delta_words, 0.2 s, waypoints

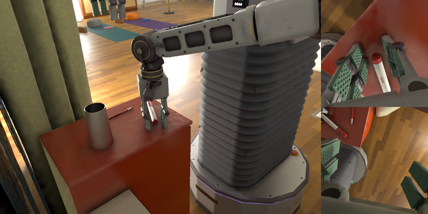R -177 137 842, 0 100 0, -62 0 78, 112. L -36 409 628, 0 100 0, -98 1 -19, 38. Camera 430, -3 50 87, 100 5 0

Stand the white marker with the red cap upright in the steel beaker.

R right 0 L right 0 close 37
